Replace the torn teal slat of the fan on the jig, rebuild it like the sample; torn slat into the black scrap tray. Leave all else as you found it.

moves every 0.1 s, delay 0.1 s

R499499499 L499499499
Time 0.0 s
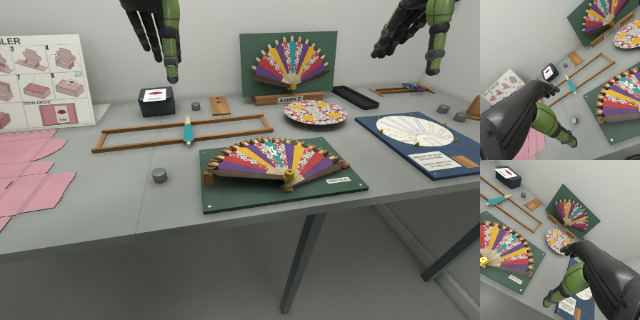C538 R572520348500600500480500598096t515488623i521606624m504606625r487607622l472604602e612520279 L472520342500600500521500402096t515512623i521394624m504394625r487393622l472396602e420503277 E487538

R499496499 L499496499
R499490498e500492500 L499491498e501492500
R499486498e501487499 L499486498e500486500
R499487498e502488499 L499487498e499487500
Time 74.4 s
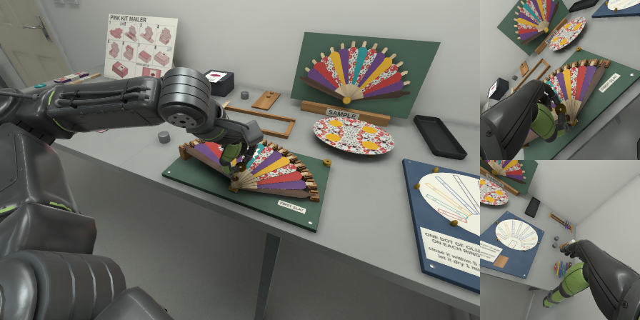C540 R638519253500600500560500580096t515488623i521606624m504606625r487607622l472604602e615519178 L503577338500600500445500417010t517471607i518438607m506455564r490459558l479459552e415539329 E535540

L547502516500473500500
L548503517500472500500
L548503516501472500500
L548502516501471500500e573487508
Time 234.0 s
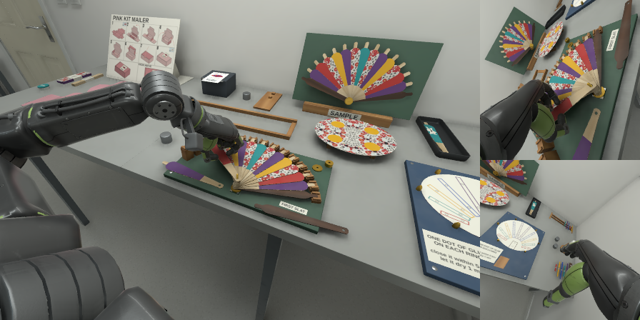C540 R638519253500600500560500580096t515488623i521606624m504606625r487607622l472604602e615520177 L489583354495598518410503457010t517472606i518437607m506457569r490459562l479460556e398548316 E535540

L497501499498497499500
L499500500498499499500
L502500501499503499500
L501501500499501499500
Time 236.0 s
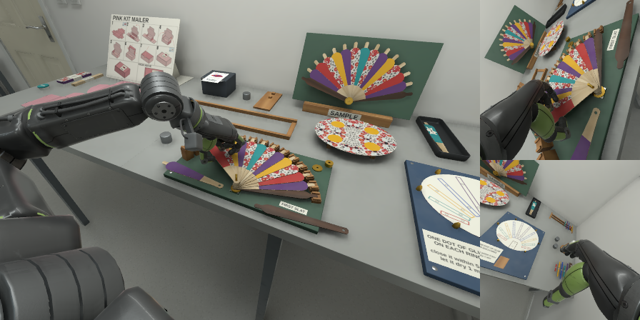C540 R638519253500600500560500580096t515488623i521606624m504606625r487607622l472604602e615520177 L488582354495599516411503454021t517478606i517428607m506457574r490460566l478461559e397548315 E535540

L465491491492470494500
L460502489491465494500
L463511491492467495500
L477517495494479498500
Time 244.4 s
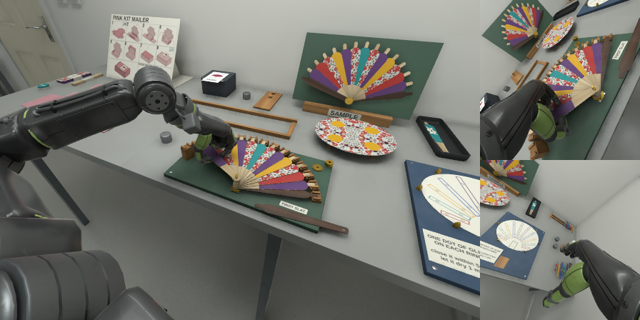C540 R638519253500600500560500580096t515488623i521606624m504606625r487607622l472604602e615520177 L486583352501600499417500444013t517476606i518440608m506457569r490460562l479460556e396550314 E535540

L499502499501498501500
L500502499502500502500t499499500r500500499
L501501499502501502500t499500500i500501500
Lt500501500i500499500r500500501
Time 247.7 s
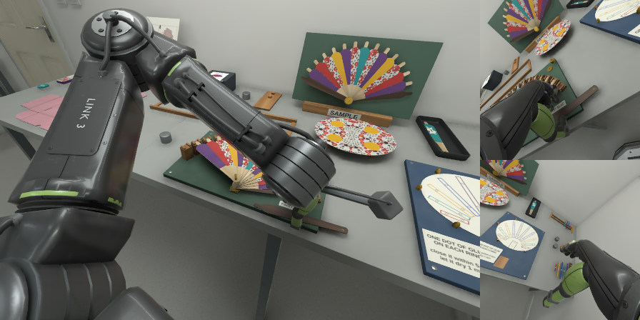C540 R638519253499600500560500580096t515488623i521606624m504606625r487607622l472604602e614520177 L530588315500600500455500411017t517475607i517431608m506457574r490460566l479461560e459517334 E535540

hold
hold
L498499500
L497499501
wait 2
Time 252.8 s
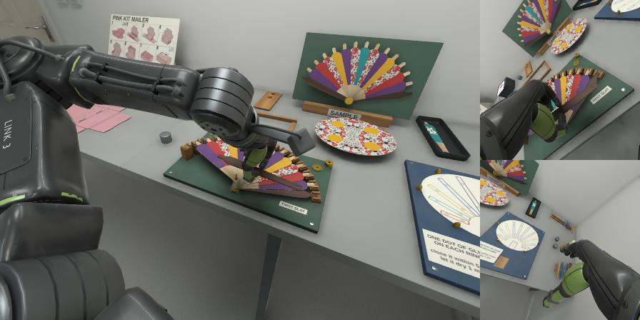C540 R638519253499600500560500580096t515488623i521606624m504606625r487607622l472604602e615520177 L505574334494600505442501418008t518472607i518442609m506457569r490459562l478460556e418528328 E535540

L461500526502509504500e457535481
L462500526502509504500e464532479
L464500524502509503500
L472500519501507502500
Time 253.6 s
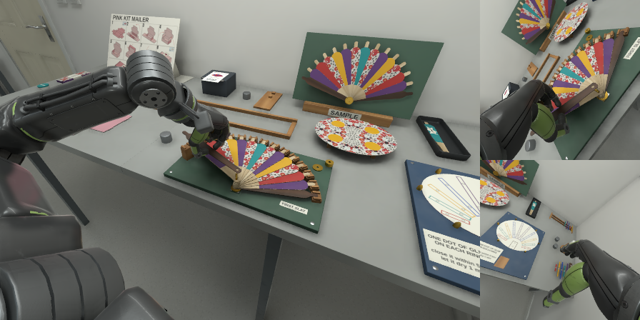C540 R638519253500600500560500580096t515488623i521606624m504606625r487607622l472604602e615519177 L483574350490599510428500430008t518472607i518442609m506457569r490459562l478460556e398547316 E535540

hold
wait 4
L501499500
hold
hold
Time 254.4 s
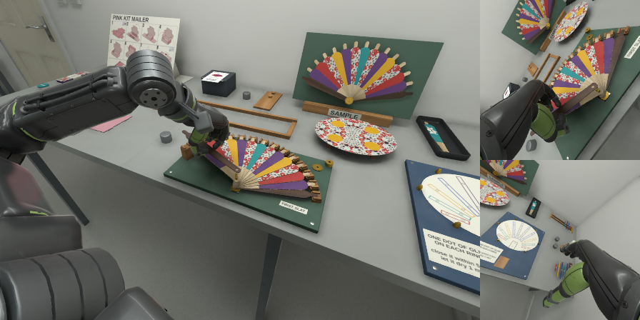C540 R638519253500600500560500580096t515488623i521606624m504606625r487607622l472604602e615520178 L483574350489599510428500430008t518472607i518442609m506457569r490459562l478460556e398546316 E535540

hold
L499503499498501499500
L499507498497502497500
L500508500
L500507502
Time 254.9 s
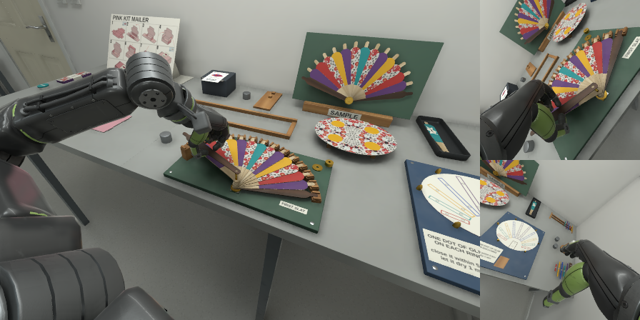C540 R638519253500600500560500580096t515488623i521606624m504606625r487607622l472604602e615520178 L483576350492599508427499432008t518472607i518442609m506457569r490459562l478460556e397548315 E535540

L500505502500501500500
L499504500
L500503498
L501503498
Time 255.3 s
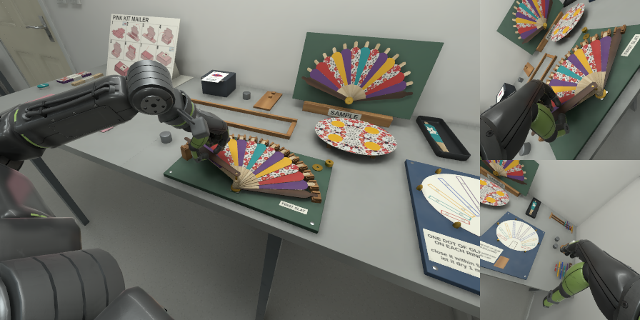C540 R638519253500600500560500580096t515488623i521606624m504606625r487607622l472604602e615520177 L482579350492599508426499432008t518472607i518442609m506457569r490459562l478460556e396549314 E535540

L500504500
L499504501
L499502500
L500501499
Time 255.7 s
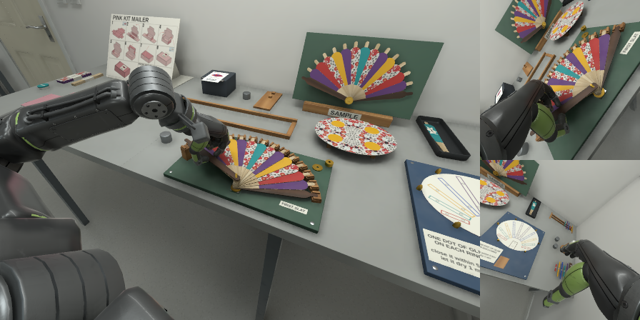C540 R638519253500600500560500580096t515488623i521606624m504606625r487607622l472604602e615520177 L482580350492599508426499432008t518472607i518442609m506457569r490459562l478460556e396550314 E535540

hold
L501500500
hold
hold
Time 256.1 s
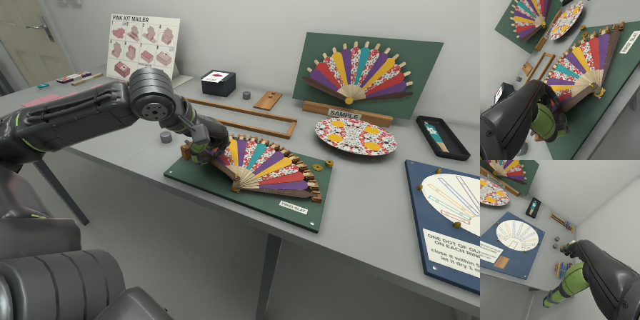C540 R638519253500600500560500580096t515488623i521606624m504606625r487607622l472604602e615520178 L483581350492599508426499432008t518472607i518442609m506457569r490459562l478460556e396550314 E535540

L499500499497499497500
L498500499495499494500
L499501501495501494500
L501501502497503497500
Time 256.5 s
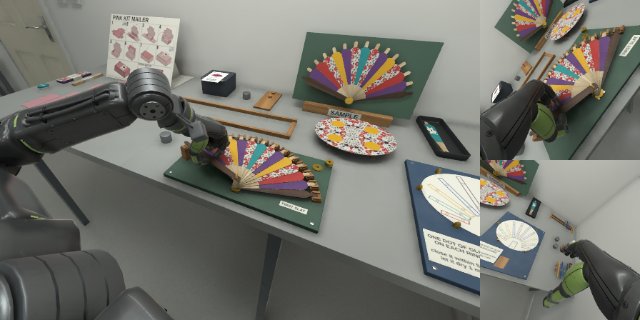C540 R638519253500600500560500580096t515488623i521606624m504606625r487607622l472604602e615520178 L483581350497600503427500432008t518472607i518442609m506457569r490459562l478460556e395552312 E535540

L500501500498500498500
L499501498499497498500
L499501499499499499500
L501501501499503499500
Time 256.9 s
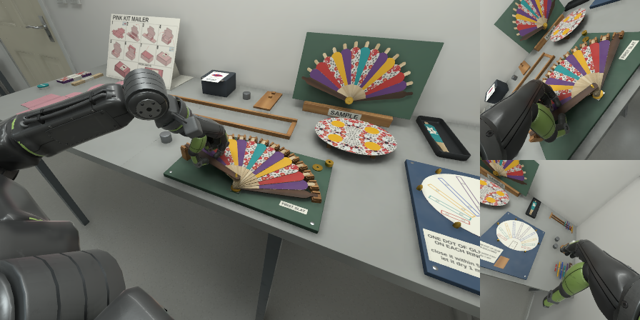C540 R638519253500600500560500580096t515488623i521606624m504606625r487607622l472604602e615520177 L483582349501600500427501431008t518472607i518442609m506457569r490459562l478460556e394553311 E535540

L501501501499501499500
L499502499500497499500
L499502499501498501500
L500501500502501503500
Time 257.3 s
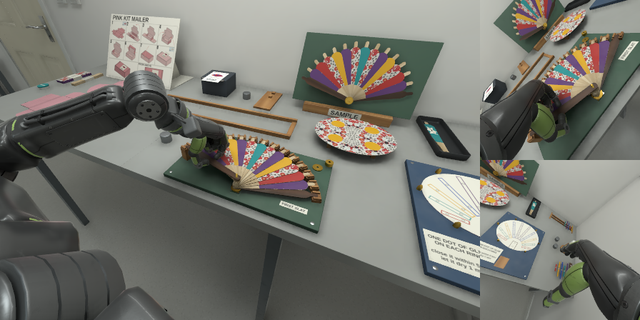C540 R638519253500600500560500580096t515488623i521606624m504606625r487607622l472604602e615520177 L483583349502600499427501432008t518472607i518442609m506457569r490459562l478460556e394553311 E535540

Lt500499500i500501500
Lt500501500i500499500
Lt500504500i500496500
Lt499506501i499494500
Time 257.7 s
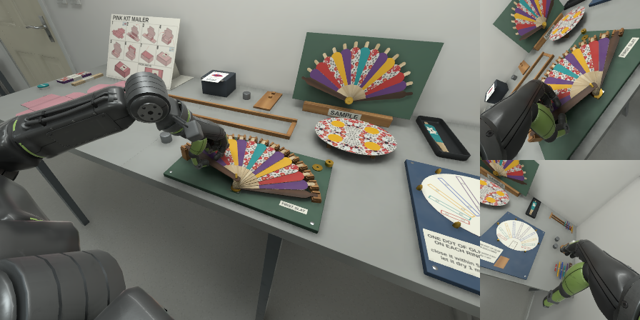C540 R638519253500600500560500580096t515488623i521606624m504606625r487607622l472604602e615520178 L483583350499600501426500432008t518472607i518441609m506457569r490459562l478460556e394552311 E535540

L500500500t499505500i499489499m500500502r500500502l500500501
Lt500500499m500500503l500501502
Lt500498499m500500504r500501503l500501503
Li500499500r500500502
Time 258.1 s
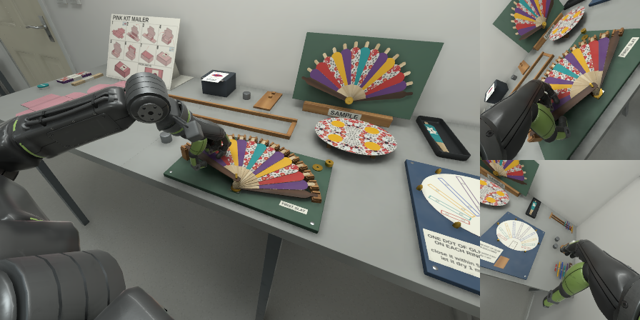C540 R638519253500600500560500580096t515488623i521606624m504606625r487607622l472604602e615520178 L483583350499600501426500432018t517477606i517431608m506457572r490459564l478460558e394552311 E535540

Lm500500502
Lr500500501
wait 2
L501488500
L505478500500498500500t499503500i499497500
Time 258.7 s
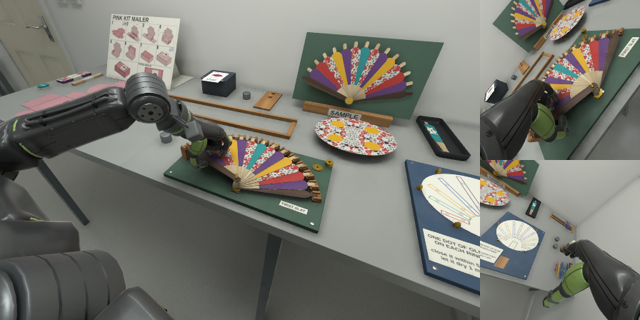C540 R638519253500600500560500580096t515488623i521606624m504606625r487607622l472604602e615519178 L483583350499600501427500432017t517475606i517431608m506457574r491460566l478461559e394552312 E535540

L521478501500490500500
L538484502500481500500e533459531
L550491503500476500500
L553496504500473500500t500501500
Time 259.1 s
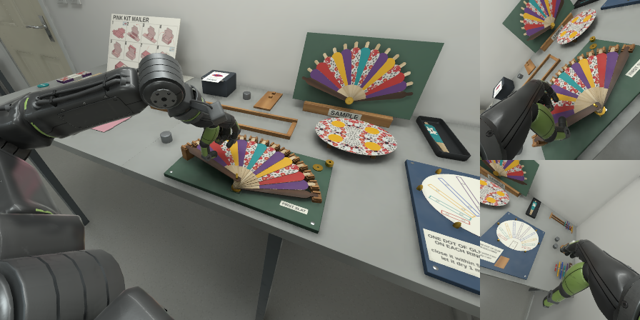C540 R638519253500600500560500580096t515488623i521606624m504606625r487607622l472604602e615519178 L494575350499600501441500419021t516478606i517428608m506457574r491460566l478461559e408536323 E535540

L554500503500473499500
L554500503500473499500
L553499503500473499500
L553499503500473499500e580475508
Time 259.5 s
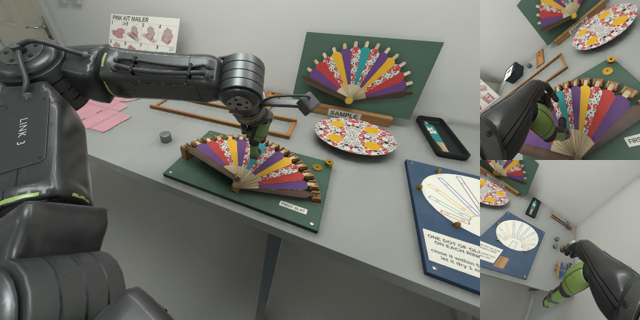C540 R638519253500600500560500580096t515488623i521606624m504606625r487607622l472604602e615519177 L517574352499600500478500402022t516479606i517428608m506457574r491460566l478461559e440520334 E535540

L554499503500473499500
L553501502501474500500
L547510501501476500500
L538519501500480499500
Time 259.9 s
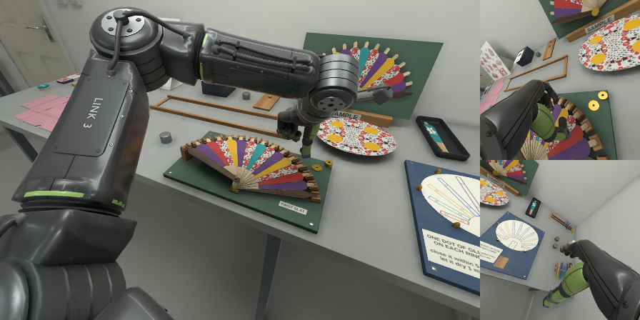C540 R638520253499600500560500580096t515488623i521606624m504606625r487607622l472604602e614520177 L541576353499600500518500402022t516479606i517428608m506457574r491460566l478461559e473517332 E535540

L521524501500489499500
L505523500
L498515500
L498506500e502500499
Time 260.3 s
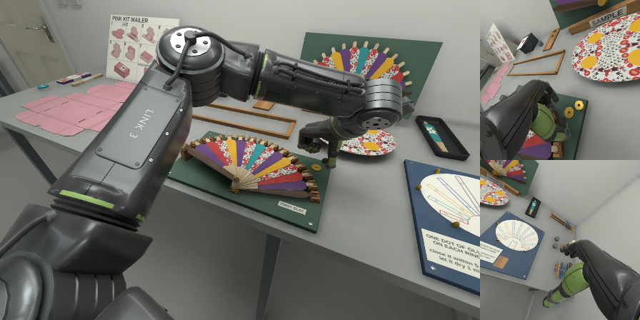C540 R638519253499600500560501580096t515488623i521606624m504606625r487607622l472604602e614520177 L549586353499600500532500405022t516479606i517428608m506457574r491460566l478461559e481523332 E535540

hold
hold
L499499500
hold
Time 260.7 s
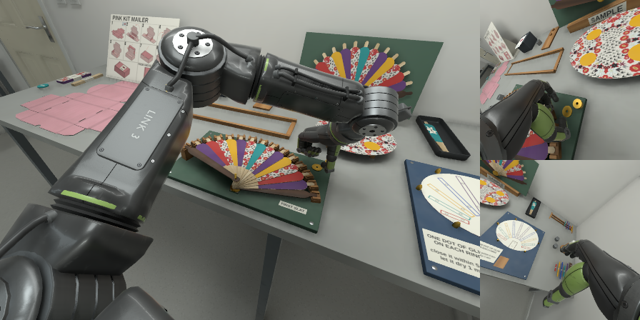C540 R638519253499600500560500580096t515488623i521606624m504606625r487607622l472604602e614519177 L549586353500600500532500405022t516479606i517428608m506457574r491460566l478461559e482522332 E535540

hold
hold
hold
L498498499
hold
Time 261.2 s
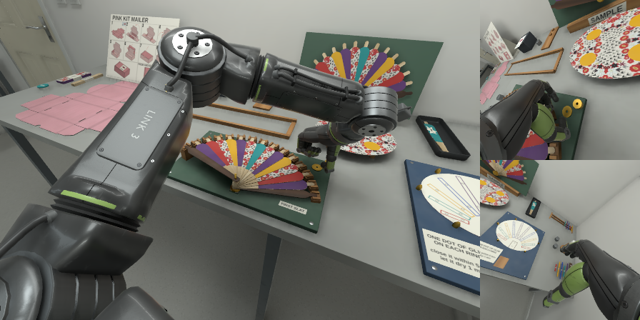C540 R638519253499600500560500580096t515488623i521606624m504606625r487607622l472604602e614519177 L549586353500600500532500405022t516479606i517428608m506457574r491460566l478461559e482522332 E535540

L498499500
hold
hold
L500506500500499500500
L501513501
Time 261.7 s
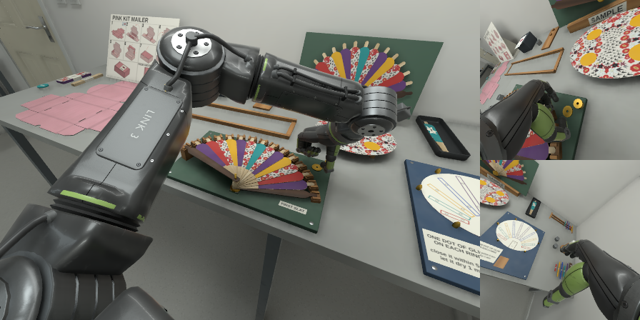C540 R638519253499600500560500580096t515488623i521606624m504606625r487607622l472604602e614519177 L548587353500600500532500405022t516479606i517428608m506457574r491460566l478461559e482522332 E535540

L500514500
L499510500
hold
L498501500
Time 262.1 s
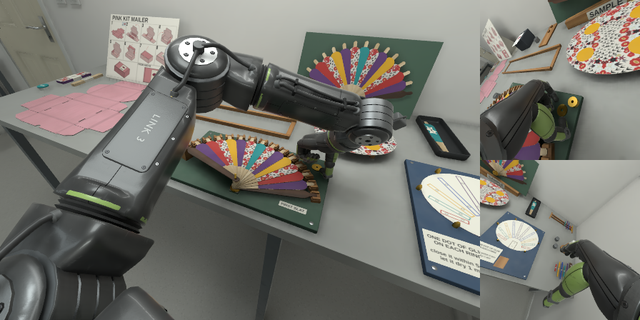C540 R638519253499600500560501580096t515488623i521606624m504606625r487607622l472604602e614519177 L549592353500600500533500405021t516479606i517428608m506457574r491460566l478461559e483525332 E535540

Lt501495500i501505500
hold
hold
Li500505500
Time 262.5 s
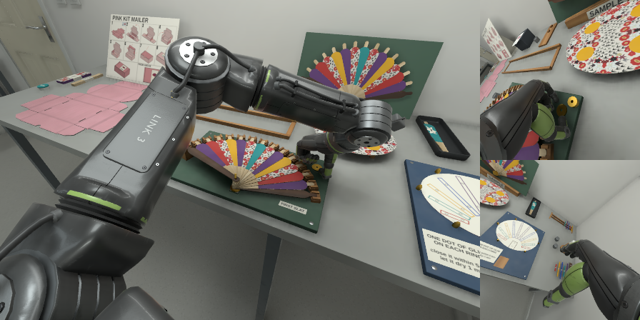C540 R638519253499600500560500580096t515488623i521606624m504606625r487607622l472604602e614520177 L549592353500600500533500405016t517475606i517432607m506457574r491460566l478461559e483525332 E535540

Lt500499500
L499499499t500498500i500504500
Lt500497500i500504500
Lt500496500i500504500
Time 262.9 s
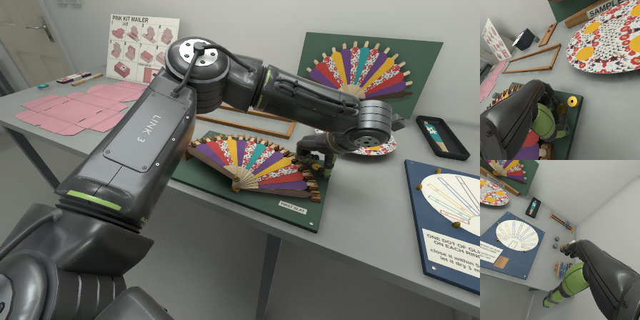C540 R638519253499600500560500580096t515488623i521606624m504606625r487607622l472604602e614519177 L549592353500600500533500405011t517473606i518436607m506457574r491460566l478461559e483525332 E535540

Lt500498500i500502500
Lt500499499
L499500500t500497498i500504498m500500497r499500497l501500497
hold
Lt501496498i501505498m500500497
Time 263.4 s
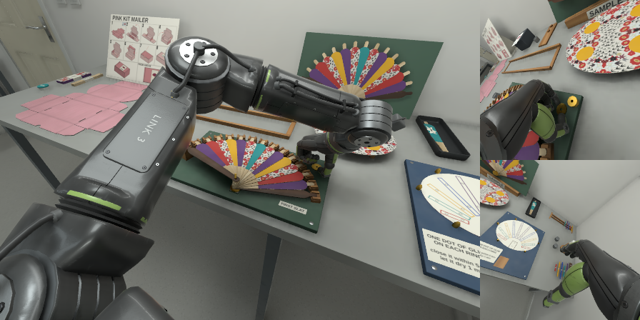C540 R638519253499600500560500580096t515488623i521606624m504606625r487607622l472604602e614519177 L549592353500600500533500405010t517471607i518437608m506457572r490460564l479461557e483525332 E535540

Lm500500497r500500497l501499498
Lm500500497l501499498
Lm500500497r500500497l500500498
L499497500m500500497r500500497l500500498
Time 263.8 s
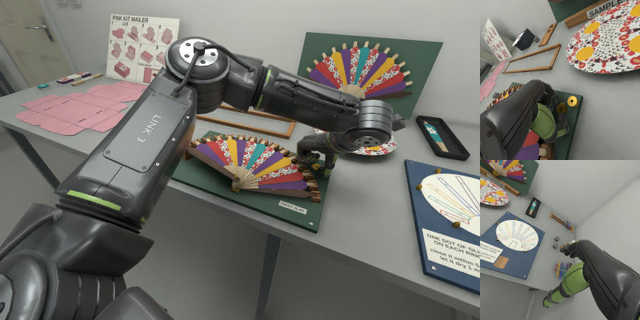C540 R638519253499600500560500580096t515488623i521606624m504606625r487607622l472604602e614519178 L549592353500600500533500405009t518471607i518437608m506457569r490460561l479460555e483525333 E535540

L499493500
L499488500m500500497r500499498l500499498
L498485500
L498483500
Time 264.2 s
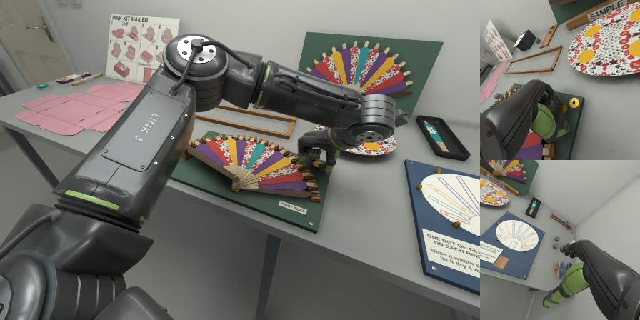C540 R638519253499600500560501580096t515488623i521606624m504606625r487607622l472604602e614519177 L549588353500600500533500405009t518471606i518437608m506457565r490459558l478459553e482523332 E535540

L499484499t499497499m500499499r500499499
L499490499
L499496500
hold
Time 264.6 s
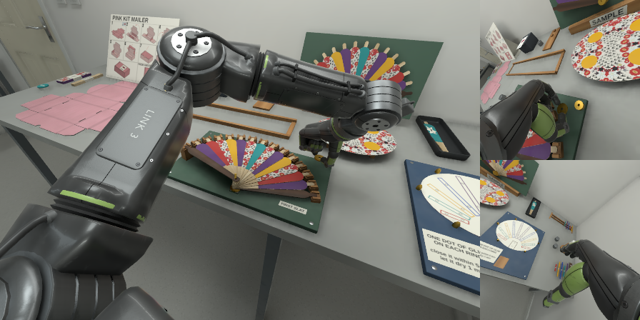C540 R638519253499600500560500580096t515488623i521606624m504606625r487607622l472604602e614519177 L549584353500600500533500405010t518471607i518437608m506456564r490458557l478459552e482522331 E535540

hold
L491491497501504500500
L482483494501510500500
L469481490500517499500e457485504
L458485487499523500500e441488504
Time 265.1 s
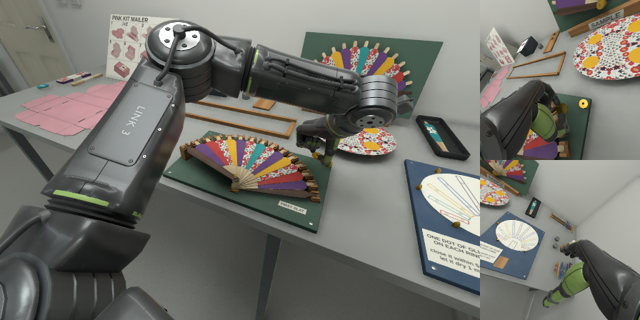C540 R638519253499600500560501580096t515488623i521606624m504606625r487607622l472604602e614519177 L544580351500600501522501403010t518471607i518437608m506456564r490458557l478459552e471517333 E535540

L452492485499527500500e431498504
L449498484499529500500e425509501
L449500483500530500500e423516495
L449501482500530501500
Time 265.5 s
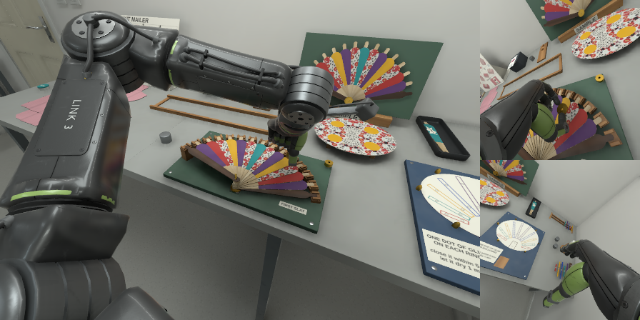C540 R638519253499600500560500580096t515488623i521606624m504606625r487607622l472604602e615520177 L523577345500600500481500402010t518471607i518437608m506456564r490458557l478459552e439520333 E535540

L450500481500529501500
L452500483500528500500t500496498i500504499r500499500
L461501487499523500500i500502500l500499500
L472501491499516501500t500497501i500503502m500501510r500502509l501502507
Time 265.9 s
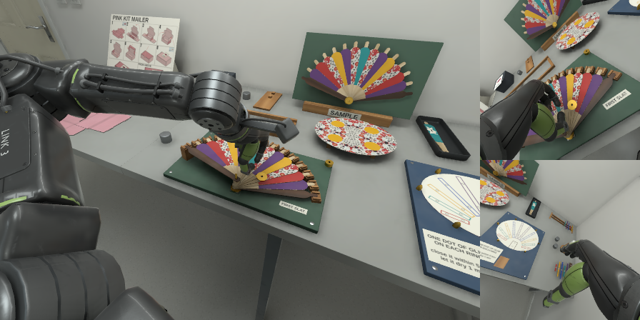C540 R638519253499600500560500580096t515488623i521606624m504606625r487607622l472604602e615520177 L503577338500600501442501419003t518467605i519442606m506456564r490458557l478459552e409536324 E535540

L484500495500509501500t500497502i500503502
L494499498500504500500t500497501i500503501
Lt500497500i501505500l500500502
Lt500497500
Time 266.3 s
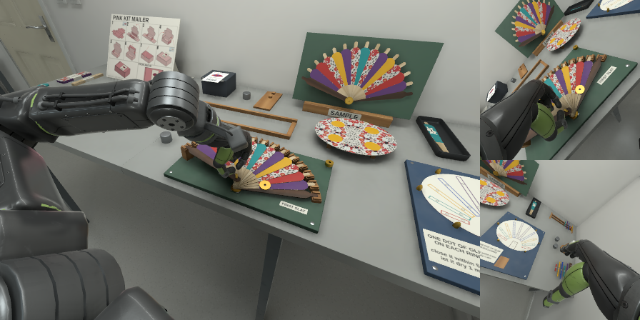C540 R638519253499600500560500580096t515488623i521606624m504606625r487607622l472604602e615520178 L497578336500600501432501426000t518464606i519445608m506457574r490460566l479461559e404540321 E535540

Lt500497500
L500499500500500500500t500496500
Lt500496500
Lt500500499
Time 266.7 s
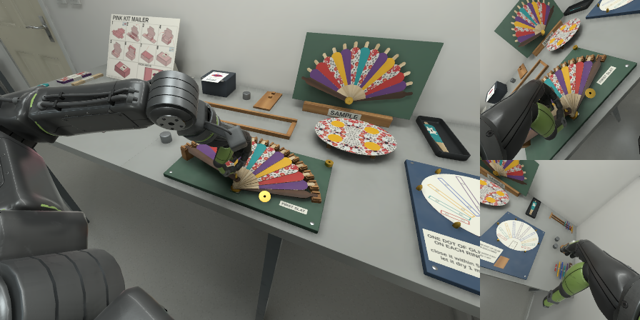C540 R638519253500600500560500580096t515488623i521606624m504606625r487607622l472604602e615520177 L497578336500600501432500426000t517461607i519448608m506457574r490460566l479461559e404540321 E535540

Lt500498498i500503498m500500499r500499498l500500499
L499500500m500500497r500500497l500499498
L501497499500503500500t500499499i500502499m500500498r500500498l500500498
L505490497500508500500t500506502i499493500l501500500
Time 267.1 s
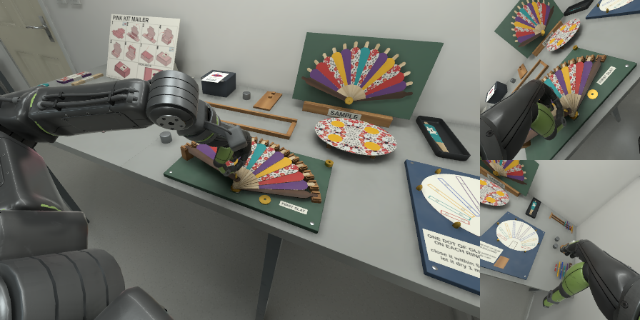C540 R638519253500600500560500580096t515488623i521606624m504606625r487607622l472604602e615520177 L497578336500600501432500426000t517460606i519449608m506457573r490460565l479461558e404540321 E535540

L511487495500518500500t500514501i498483501m500500502r500500502l500500501
L518492491500531500500t499516501i497480500l500500502
L523497488500540500500t499513499i498485500m500500502
L526499487500545500500
